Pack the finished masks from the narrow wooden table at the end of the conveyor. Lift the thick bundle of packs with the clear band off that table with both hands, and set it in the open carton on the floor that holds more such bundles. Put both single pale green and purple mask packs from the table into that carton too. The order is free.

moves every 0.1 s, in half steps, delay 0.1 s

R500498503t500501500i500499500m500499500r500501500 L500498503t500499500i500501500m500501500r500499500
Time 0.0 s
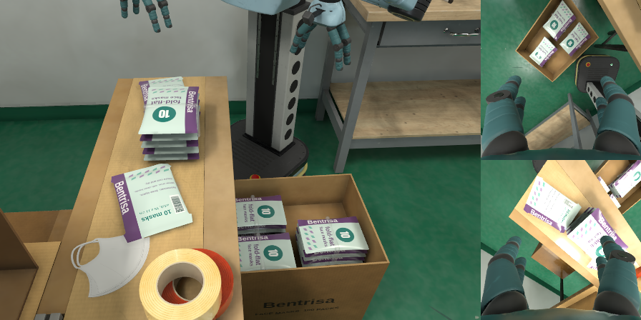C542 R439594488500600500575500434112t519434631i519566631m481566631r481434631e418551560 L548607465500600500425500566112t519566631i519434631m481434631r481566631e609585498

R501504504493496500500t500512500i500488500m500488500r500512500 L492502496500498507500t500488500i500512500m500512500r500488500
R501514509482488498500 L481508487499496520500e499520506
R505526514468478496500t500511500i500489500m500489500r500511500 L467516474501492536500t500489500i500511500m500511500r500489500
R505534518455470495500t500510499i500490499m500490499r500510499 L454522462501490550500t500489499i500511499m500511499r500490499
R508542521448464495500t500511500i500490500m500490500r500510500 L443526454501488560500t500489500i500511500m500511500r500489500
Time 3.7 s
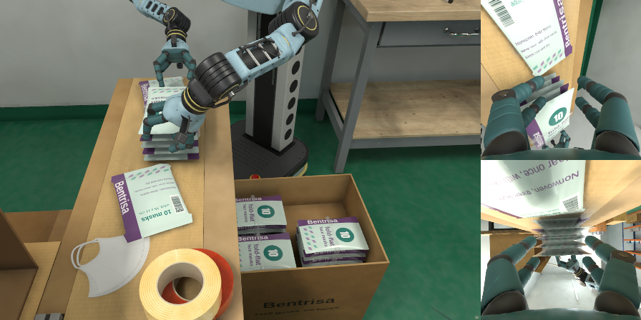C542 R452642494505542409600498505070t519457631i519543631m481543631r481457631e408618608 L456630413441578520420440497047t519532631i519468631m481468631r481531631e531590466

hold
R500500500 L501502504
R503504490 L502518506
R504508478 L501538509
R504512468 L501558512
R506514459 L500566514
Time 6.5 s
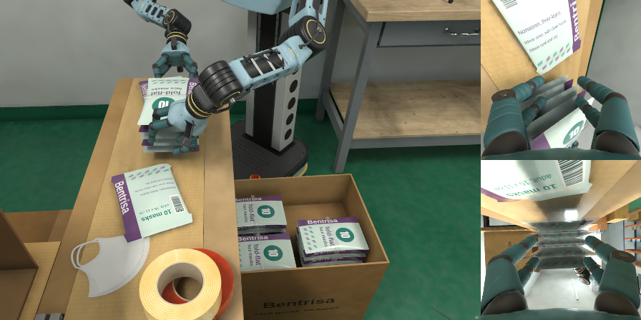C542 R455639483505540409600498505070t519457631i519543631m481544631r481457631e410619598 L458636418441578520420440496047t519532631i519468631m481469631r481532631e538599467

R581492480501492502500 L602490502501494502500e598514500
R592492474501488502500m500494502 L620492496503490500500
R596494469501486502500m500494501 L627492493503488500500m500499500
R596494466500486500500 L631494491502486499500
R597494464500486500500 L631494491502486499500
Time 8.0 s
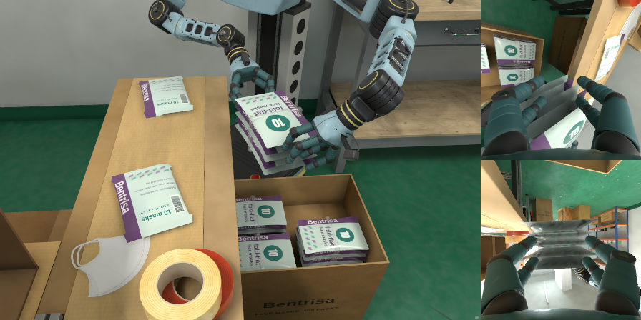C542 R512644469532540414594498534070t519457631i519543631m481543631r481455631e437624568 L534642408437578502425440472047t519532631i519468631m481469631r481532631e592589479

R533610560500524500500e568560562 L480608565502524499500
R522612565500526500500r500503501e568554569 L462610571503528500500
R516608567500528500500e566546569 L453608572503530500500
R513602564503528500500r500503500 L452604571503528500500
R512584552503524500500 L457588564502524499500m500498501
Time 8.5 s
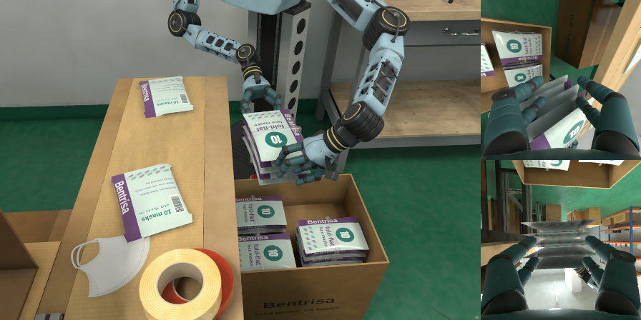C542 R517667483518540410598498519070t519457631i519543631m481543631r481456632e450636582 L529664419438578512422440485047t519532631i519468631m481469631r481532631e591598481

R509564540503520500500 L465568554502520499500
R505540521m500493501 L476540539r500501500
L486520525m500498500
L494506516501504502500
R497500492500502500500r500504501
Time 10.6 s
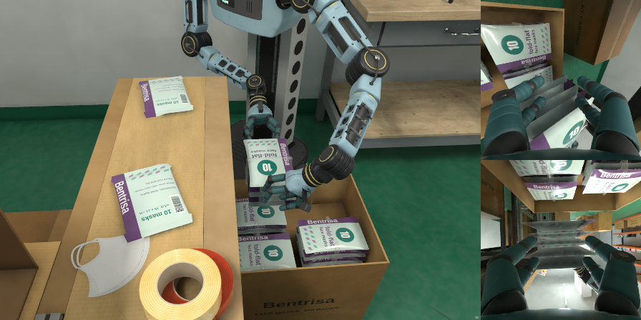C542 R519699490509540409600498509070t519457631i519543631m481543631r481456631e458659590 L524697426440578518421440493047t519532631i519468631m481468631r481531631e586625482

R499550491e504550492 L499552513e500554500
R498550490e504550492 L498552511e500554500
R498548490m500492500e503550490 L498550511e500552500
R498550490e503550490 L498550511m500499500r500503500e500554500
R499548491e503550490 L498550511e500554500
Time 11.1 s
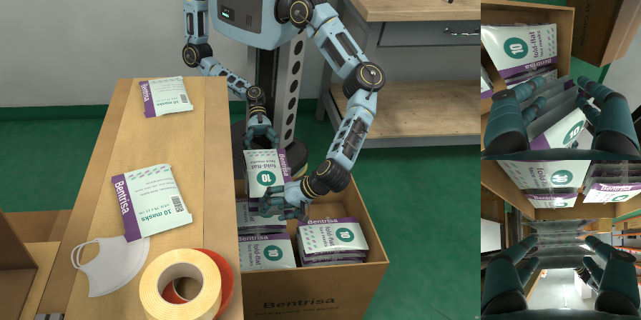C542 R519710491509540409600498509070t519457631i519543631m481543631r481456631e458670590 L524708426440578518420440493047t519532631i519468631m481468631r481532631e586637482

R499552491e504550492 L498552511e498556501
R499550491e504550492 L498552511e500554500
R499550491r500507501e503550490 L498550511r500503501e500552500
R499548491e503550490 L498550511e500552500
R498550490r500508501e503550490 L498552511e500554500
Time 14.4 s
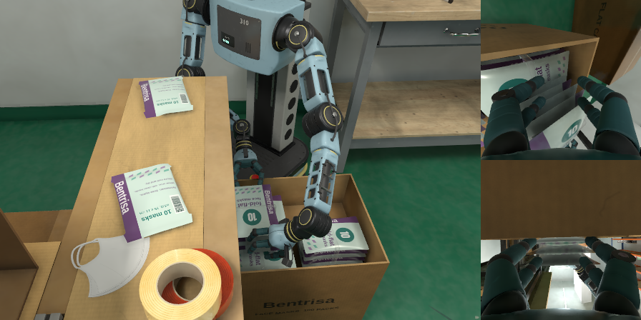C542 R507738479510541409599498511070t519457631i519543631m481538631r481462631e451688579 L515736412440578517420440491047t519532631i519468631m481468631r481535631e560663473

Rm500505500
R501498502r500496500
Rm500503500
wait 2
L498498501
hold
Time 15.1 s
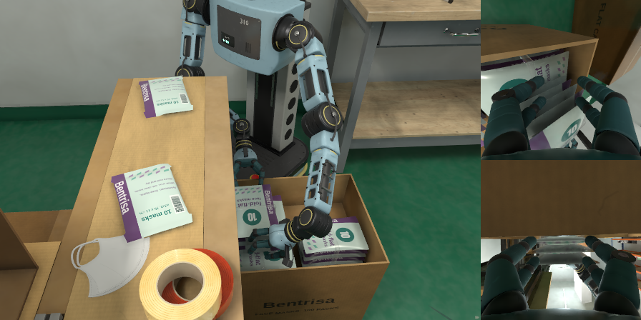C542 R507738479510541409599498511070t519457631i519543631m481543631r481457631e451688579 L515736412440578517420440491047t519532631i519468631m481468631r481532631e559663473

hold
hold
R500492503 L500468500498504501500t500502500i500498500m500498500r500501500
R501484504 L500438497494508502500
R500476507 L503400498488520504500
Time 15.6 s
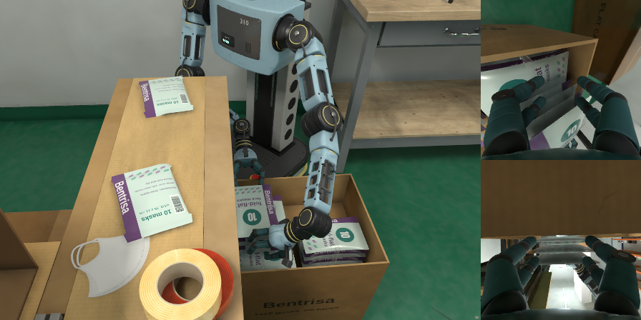C542 R507738479510541409599498511070t519457631i519543631m481543631r481457631e450688579 L514735412440578518420440491047t519532631i519468631m481468631r481532631e559663472

R499474508499500498500 L506374501483530507500r500501500
R498474511497500500500 L505356507479542508500
R496478512 L504346512475548510500
R498480514497500500500 L500344517471554511500
R496480515497502500500 L499344523470558514500e532446490
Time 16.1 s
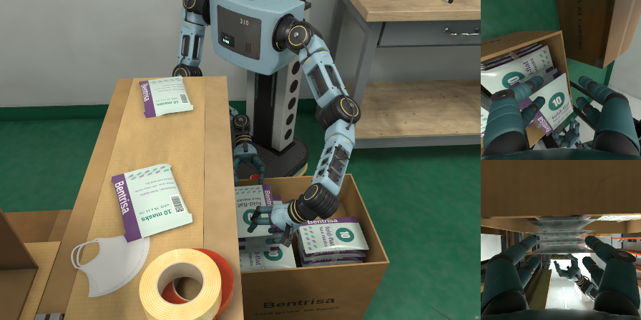C542 R507733481511540409599498511070t519457631i519543631m481543631r481457631e448688581 L515710412441578521424438517050t519533631i519467631m481467631r481533631e572656472

R497482517494502499500 L495346531469560515500e525450490
R497482520 L490348539469560515500
R496484522494502499500 L483354549469560515500
R496484525 L474360560470560516500
R497484527494500499500 L460370572471560518500
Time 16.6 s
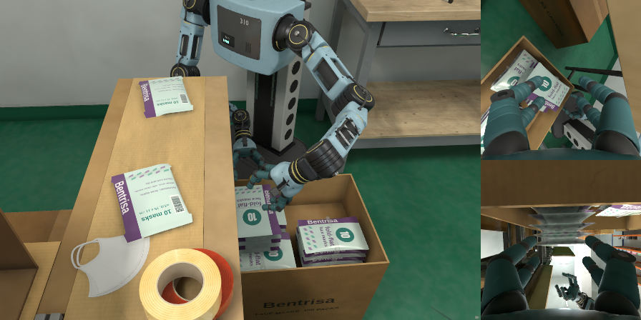C542 R506729484510538408600498510070t519457631i519543631m481543631r481457631e445689584 L514678418444578527446441559050t519533631i519467631m481467631r481533631e579646471

R495486528494500499500 L451380583471558518500
R495488528494502499500 L438394593474558518500
R495490528494502499500 L428408602475556517500
R495490528 L417422608477556516500
R494492526494500499500 L411434609477554516500e455496481
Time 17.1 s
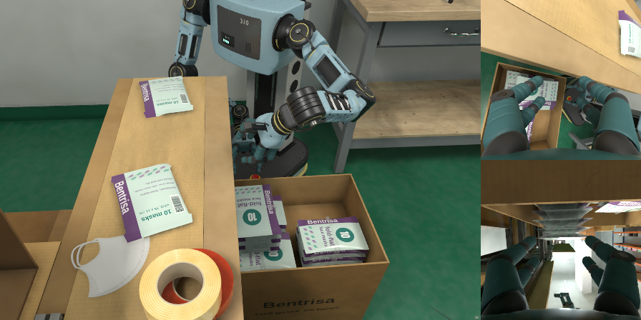C542 R505726490509535407600497509070t519457631i519543631m481543631r481457631e443690588 L503654435448579533483453586050t519533631i519467631m481467631r481533631e577643469

R494494526 L405444611479554515500e442492477
R495494523496500498500 L400454612479552515500e429492476
R495494523496500498500 L396460613480552514500e421492478
R495494523 L393468612479550512500e412486479
R495496523496502498500 L391472613479550512500
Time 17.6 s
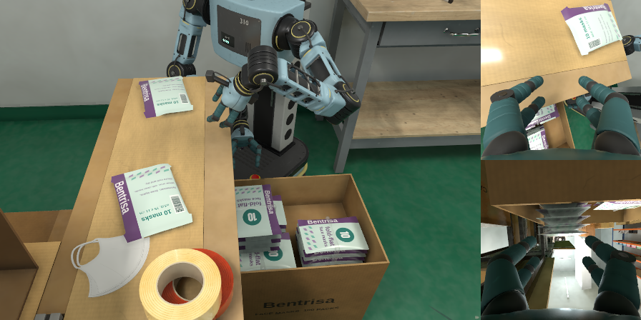C542 R504725495510532406600497509070t519457631i519543631m481543631r481457631e440690592 L483643459454580539522468592050t519533631i519467631m481467631r481533631e564642465

R495494523 L391478613479550512500
R495496523496500498500 L389482613479550512500
R494496526 L389488613479548512500
R495496528496500498500 L389496613481548511500
R492496530496500498500e484496516 L390506612481546511500
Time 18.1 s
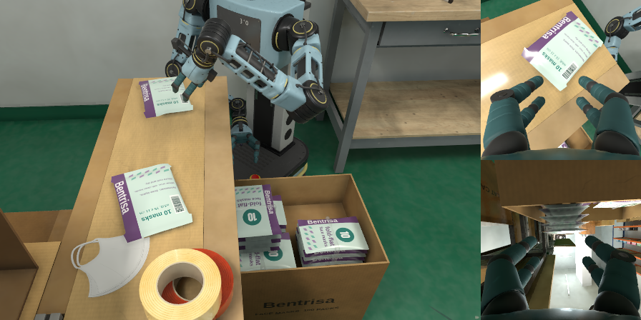C542 R503724500510529405600495509070t519457631i519543631m481543631r481457631e438691597 L459639484464584541559486580050t519533631i519467631m481467631r481533631e536639464

R491496533496500498500 L395520608483544510500
R490496534496500498500 L405532598483538510500
R491496533 L428540575489528508500
R494498529498500497500 L452542551492516506500
R495498518 L475530527
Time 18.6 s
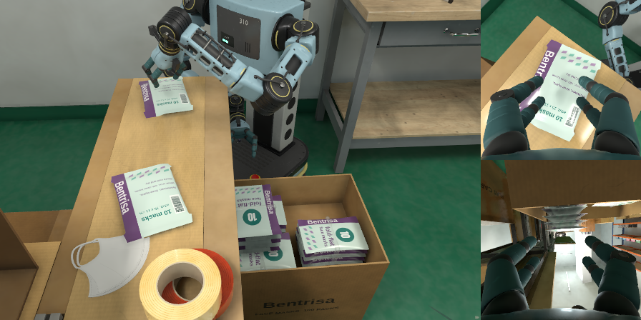C542 R501723506510527404599494509070t519457631i519543631m481543631r481457631e435690601 L440643502470586541578497562050t519533631i519467631m481467631r481533631e519638469

L489516512
R500498503
hold
hold
L501522502501502502500t500495500i500505500m500505500r500495500
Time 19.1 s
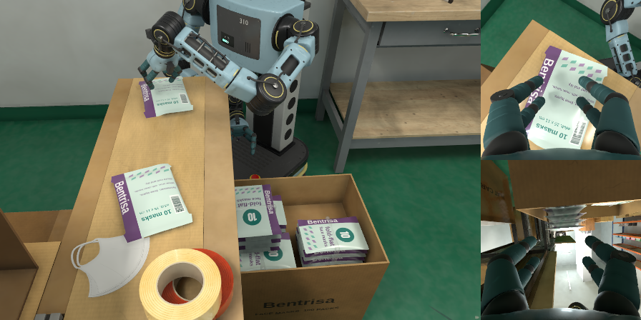C542 R501723509510527404599493509070t519457631i519543631m481543631r481457631e434690603 L437647506470587540580500560050t519533631i519467631m481467631r481533631e517640471

L503544500
L502552499t500495500m500505500r500495500
L500544500t500494500i500505500m500505500r500495500
L501526502t500494500i500505500m500505500r500495500
L501512502t500494500m500505500r500495500
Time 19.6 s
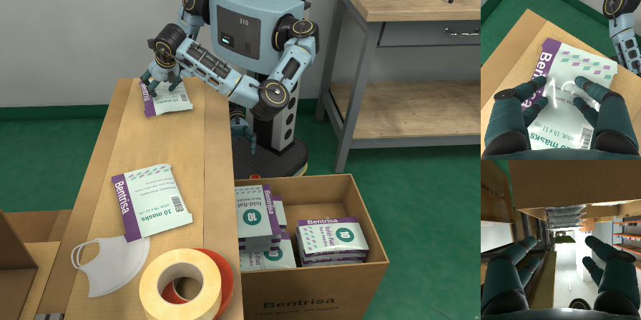C542 R501723509510527404599493509070t519457631i519543631m481543631r481457631e434690603 L437655506470586541581500559038t519527631i519472631m481472631r481528631e519644471

L501504502t500494500i500505500m500505500r500495500
Lt500494500i500505500m500505500r500495500
Lt500494500m500505500r500495500
Lt500494500i500504501m500506500r500494500
Lt500494500i500504501m500506500
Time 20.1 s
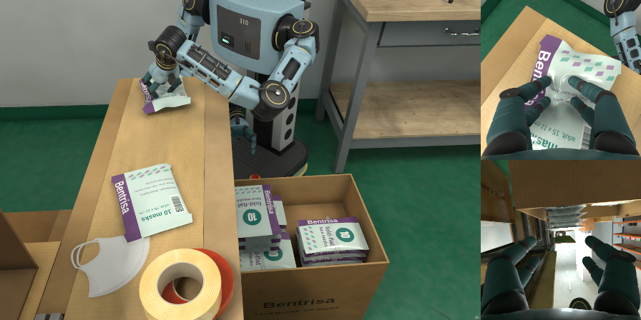C542 R501723509510527404599493509070t519457631i519543631m481543631r481457631e434690603 L437656506470586541580500559023t519517631i519479631m481476632r481523632e520645471

Lt500494499i500505500m500506499r500494499
Lt500494499i500506499m500507499r500493499
Lt500494499i500506499r500493499
Lt500496500i500506499
Lt500496500i500505500m500506499r500493499
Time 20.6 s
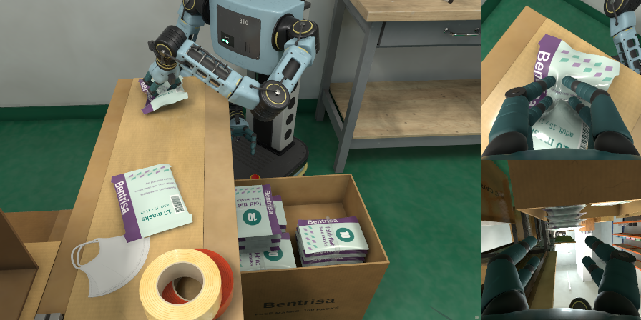C542 R501723509510527404599493509070t519457631i519543631m481543631r481457631e434690603 L437656506470586541580500559007t519509631i519485631m481479632r481520632e520645471

Lt500496500i500504500m500507499
Lt500495500i500504500m500502499r500493499
Lt500495500i500505500
Lt500495500r500498499
Lt500495499i500505500m500502499
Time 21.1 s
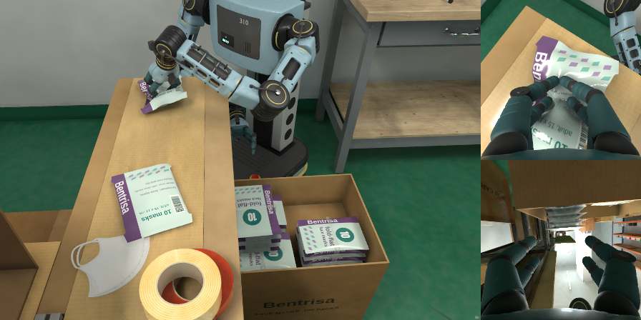C542 R501723509510527404599493509070t519457631i519543631m481543631r481457631e434690603 L437656506470586541581500559000t519504632i519491631m481478632r481518632e520645471

Li500506499m500501499
Lt500496499m500501500
Li500507499
Li500507499m500501500r500499500
Li500508499
Lt500493497i500508496m500505498r500495498
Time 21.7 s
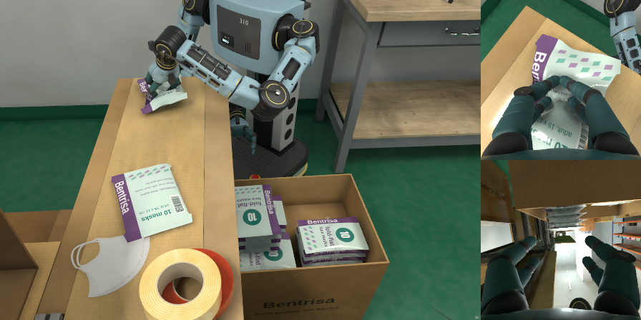C542 R501723509510527404599493509070t519457631i519543631m481543631r481457631e434690603 L437656506470586541581500559000t519504633i519492633m481477631r481519632e520645471

Lt500487493i500517491m500516495r500484494
Lt500481489i500526484m500525490r500475489
Lt500479488i500528482m500527489r500474488
Lm500520491r500480490
L501498502i500529482
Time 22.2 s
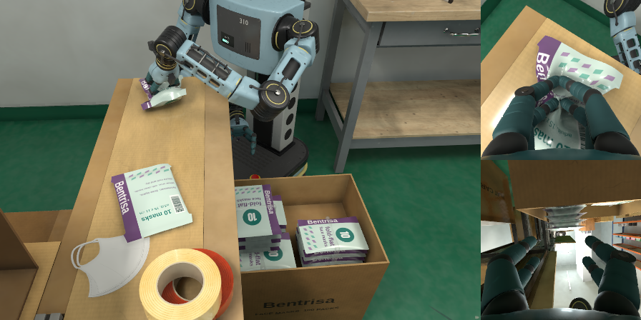C542 R501723509510527404599493509070t519457631i519543631m481543631r481457631e434690603 L437656506470586541580500559000t519503632i519493632m481490627r481507628e520645471

hold
L501496502r500485492
L501486502
L501474502
L501456502
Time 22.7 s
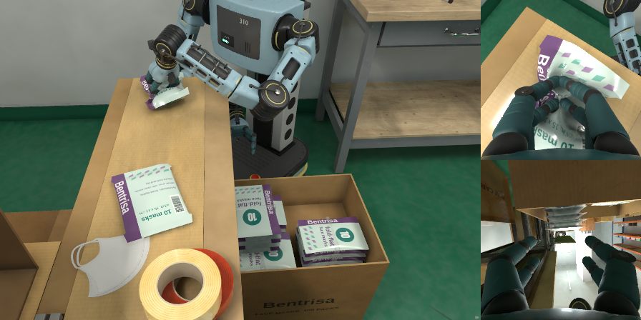C542 R501723509510527404599493509070t519457631i519543631m481543631r481457631e434690603 L437655506470586541581500559000t519503632i519493632m481490627r481506627e519644471

L501440502
L501430502
L500432503
L501452502
hold
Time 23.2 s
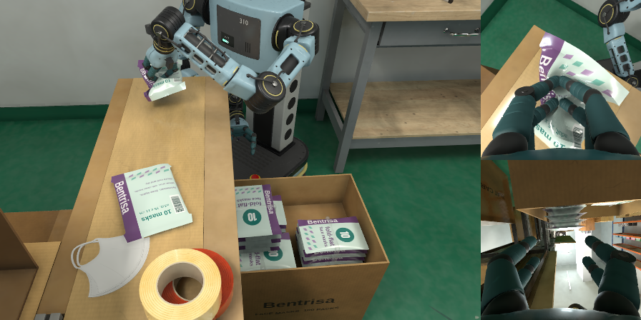C542 R501723509510526404599493509070t519457631i519543631m481543631r481457631e434690603 L437643506470586541580500559000t519503632i519493632m481489628r481505627e516638471

hold
hold
hold
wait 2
L501500502
hold
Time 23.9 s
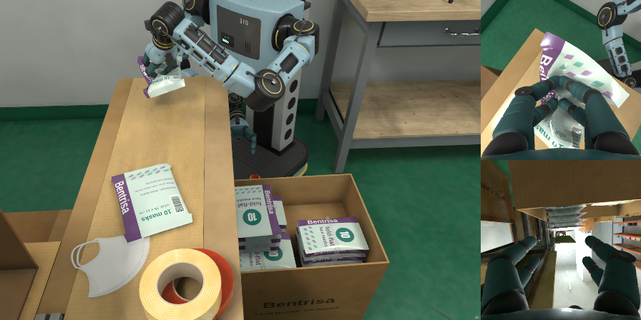C542 R501723509510527404599493509070t519457631i519543631m481543631r481457631e434690603 L437641506470586541581500559000t519503632i519493632m481489628r481504627e515637471

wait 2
L521482495498498501500
L545466488497494500500e531480481
L582460471493488497500e570466463
L611468453491480494500e601468456
L630484438487476492500e628468456
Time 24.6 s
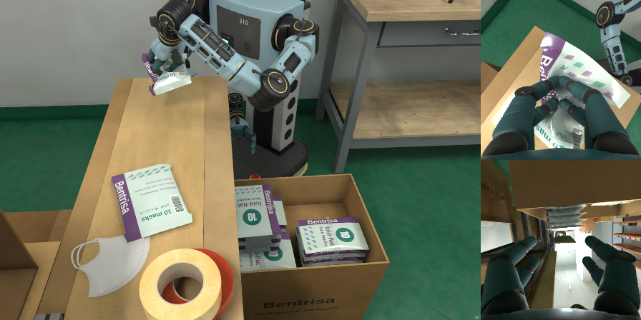C542 R501723509510526404599493509070t519457631i519543631m481543631r481457631e434690603 L443637503469587538579501562000t519503632i519493632m481489628r481504627e520634468

L637496430489472491500e642478466
L637508428488472489500
L638516425489470488500
L637522423490470490500
L637524423490470490500
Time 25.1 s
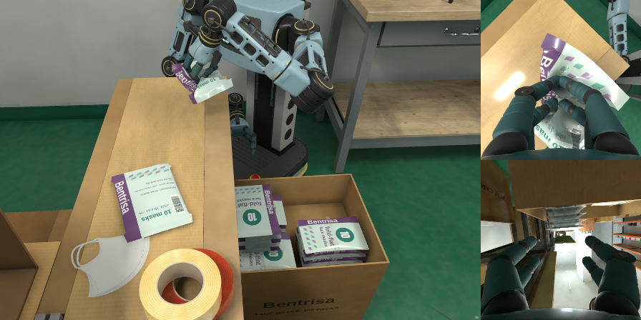C542 R501723509510527404599493509070t519457631i519543631m481543631r481457631e434690603 L471636489467591524565503576000t519503632i519493632m481489628r481504626e550631462

L635528424493470490500
L633530425496470491500
L633534425500468493500
L635538427501468494500
L634548430505466497500
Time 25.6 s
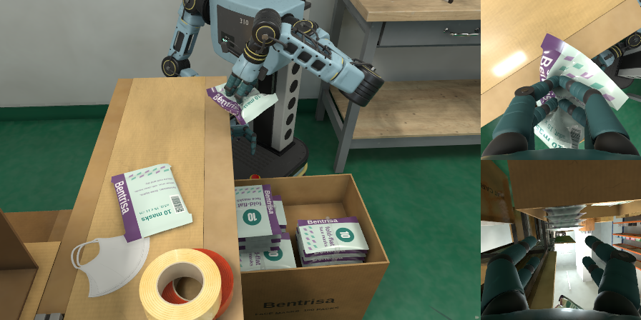C542 R501723508510527404599493509070t519457631i519543631m481543631r481457631e434690603 L499643472467593514547503588000t519503632i519493632m481489628r481504626e583629470

L630558435508466497500
L625572441509464499500e588430621
L620584447508462501500
L613596455506460501500
L607606461504460499500
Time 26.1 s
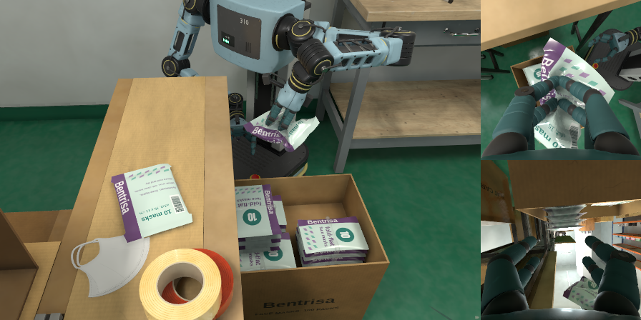C542 R501723509510527404599493509070t519457631i519543631m481543631r481457631e434690603 L526656458465593511523497597000t519503632i519493632m481489628r481504626e607615496

L600612469500462497500
L597616471499462496500
L592620474497464495500
L590624475497464495500
L584626477497466495500
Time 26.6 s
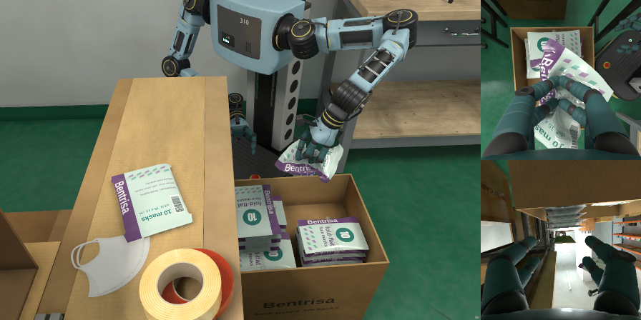C542 R501723509510527404599493509070t519457631i519543631m481543631r481457631e434690603 L548681450463593503495495600000t519503632i519493632m481489628r481504626e612609508

L583630478495466493500
L575634481495468493500
L569636483495470493500
L558640486495476493500
L546644489497480495500
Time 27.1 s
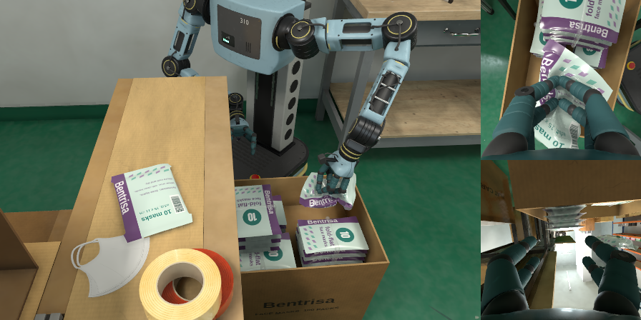C542 R501723509510527404599493509070t519457631i519543631m481543631r481457631e434690603 L565709445466594492470497596000t519503632i519493632m481489628r481504626e611612504

L531644493497486495500
L517636496
L506610498
L499580498
L497546500
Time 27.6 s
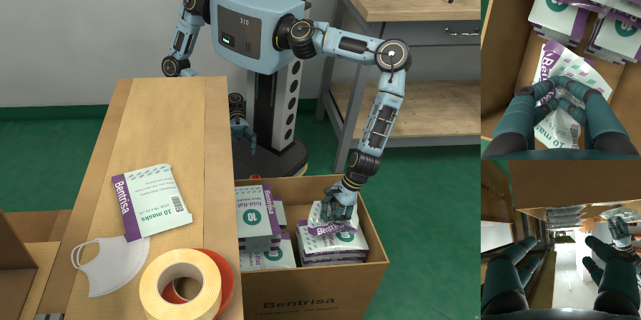C542 R501723508510527404599493509070t519457631i519543631m481543631r481457631e434690603 L573738443469594488461499592000t519503632i519493632m481489628r481504626e606624491

L497520500
hold
hold
hold
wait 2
L497498502
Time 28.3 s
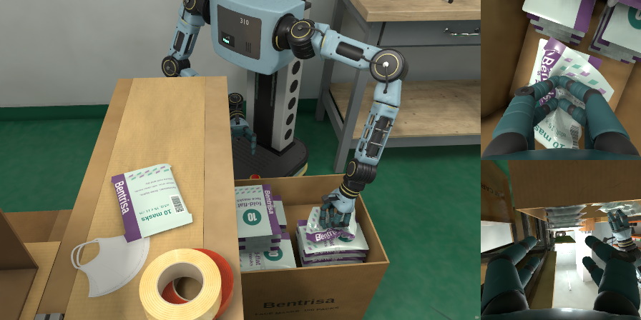C542 R501723508510527404599493509070t519457631i519543631m481543631r481457631e434690603 L572744442470594487461500592000t519503632i519493632m481489628r481504626e603627488

hold
L497496502
hold
hold
hold
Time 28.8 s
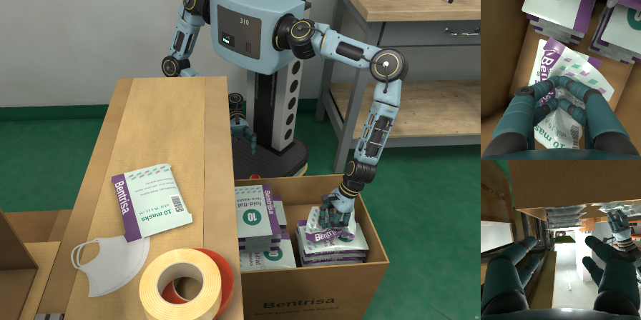C542 R501723508510527404599493509070t519457631i519543631m481543631r481457631e434690603 L572744443470594487461500592000t519503632i519493632m481489628r481504626e603627488

Lt500481489
L500496500t500489493i500520488m500509496r500495497
L500494500t500509499i500497497m500494501r500512503
L498488501t500527500i500478499m500480503r500527505
L498468501500498500500t500525500i500473500m500476504r500530505
L494442499501498502500t500522500
L480408489502496503500m500490501r500511500e525464539
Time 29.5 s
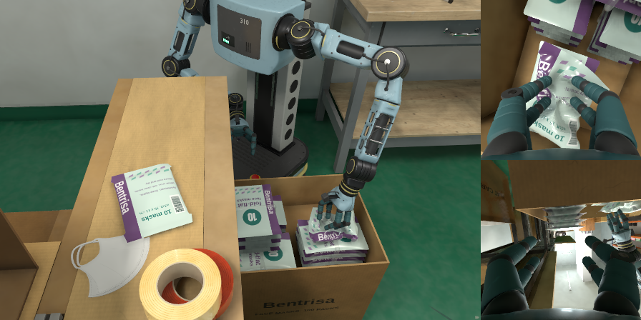C542 R501723508510527404599493509070t519457631i519543631m481543631r481457631e434690603 L572741442470594487461500592035t519526632i519475632m481473631r481527631e604626489

L463382482503496505500
L447368474506494505500
L434364468507492507500t500501500
L425366463507492507500
L418370460507490507500
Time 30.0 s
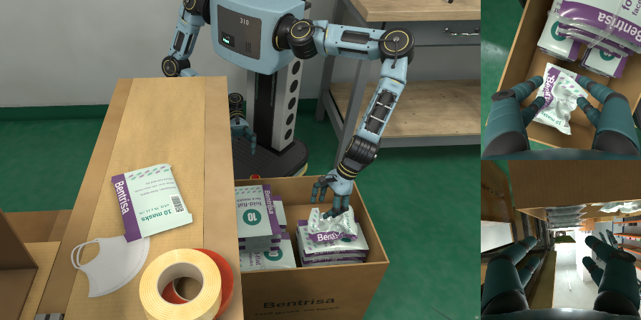C542 R501723509510526404599493509070t519457631i519543631m481543631r481457631e434690603 L563716438467594489457495590050t519533631i519467631m481467631r481534631e609618497

L412372459507490507500
L407376458509490509500
L406378456507490510500
L403380456507490510500
L398382457504490509500
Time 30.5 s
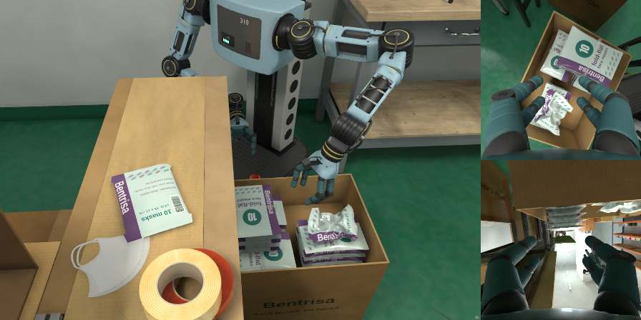C542 R501723508510527404599493509070t519457631i519543631m481543631r481457631e434690603 L544690428463593492451488586051t519533631i519466631m481467631r481534631e607617494

L396386456503488508500
L391390457500486507500
L388394456500484507500
L382400458497482507500
L377408457493480505500
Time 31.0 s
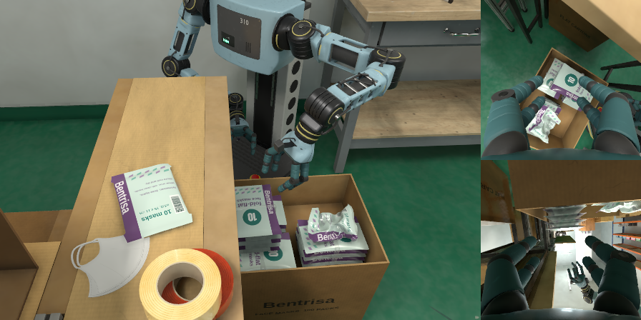C542 R501723508510527404599493509070t519457631i519543631m481543631r481457631e434690603 L519665418459591489443484580051t519533631i519466631m481467631r481534631e594627478

L371418459489478505500e396522429
L366424460486476505500
L364430459482474503500
L361436459481472504500
L356444459478472503500
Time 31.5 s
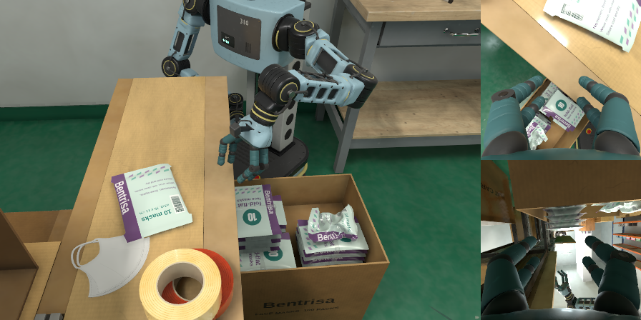C542 R501723508510527404599493509070t519457631i519543631m481543631r481457631e434690603 L494650409460589477431488571051t519533631i519466631m481466631r481534631e575630466

L354450459476470505500
L351458458475468503500
L352470457475468503500
L357488457475470503500
L367508457477472502500
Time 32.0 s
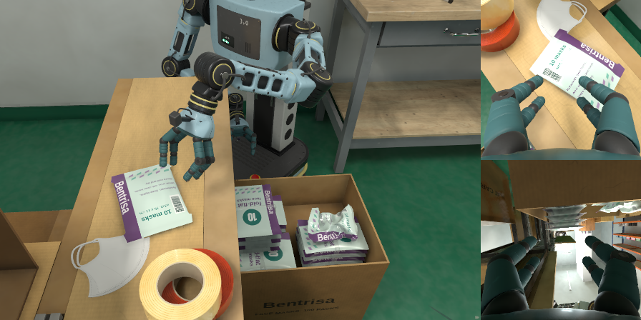C542 R501723508510527404599493509070t519457631i519543631m481543631r481457631e434690603 L464641399466583456417496555051t519533631i519466631m481466631r481534631e544626462

L400526465481478501500
L437536476486486500500
L471530486
L490518492
hold
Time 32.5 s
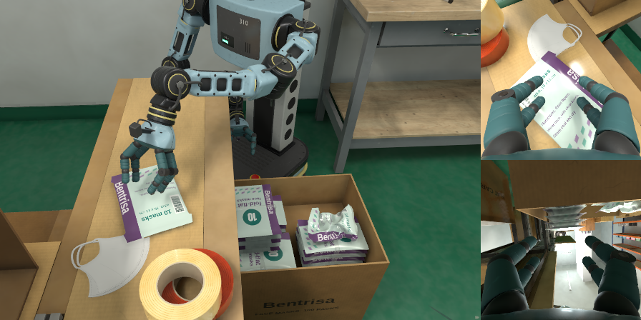C542 R501723509510527404599493509070t519457631i519543631m481543631r481457631e434690603 L447646392472578444411500545051t519533631i519466631m481466631r481534631e522623467

hold
hold
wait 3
L502498503
hold
hold
